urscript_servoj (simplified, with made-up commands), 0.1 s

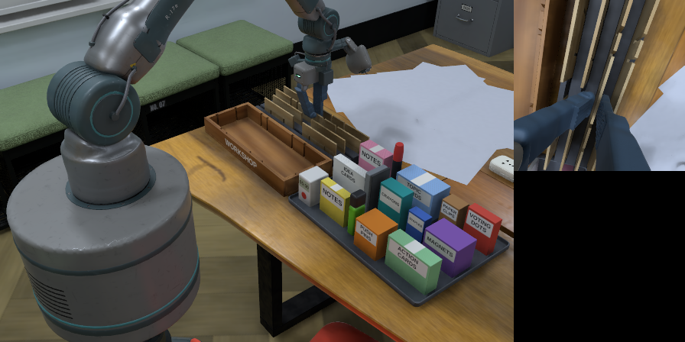R joints 11 48 91 0 40 100, 624 -119 819, 0 0 -100, 93 -36 0, 10. Torso joints 162. Base. Camera -513 -756 1556, 66 48 -58, 57 -82 -3
servoj([0.1969, 0.8407, 1.5956, -0.0048, 0.6999, 1.7427])
rq_move(228)
set_torso([0.162])
set_base([0.000, 0.000, 0.0000])

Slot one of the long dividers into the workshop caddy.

servoj([0.1961, 0.8633, 1.6016, -0.0047, 0.6696, 1.7439])
rq_move(227)
